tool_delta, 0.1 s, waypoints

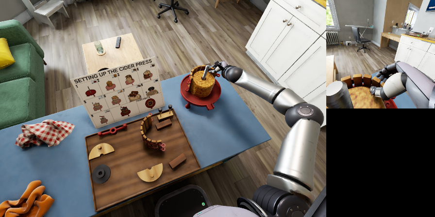R 274 664 625, -53 75 39, 58 -1 81, 26, tips 12 20 104, 17 59 105, 3 58 105, -10 59 102. Base. Camera 850, 0 87 49, 100 0 0

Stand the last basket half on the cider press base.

R501500500501500499501t500500500i500500500m500501500r500500500 B500500500
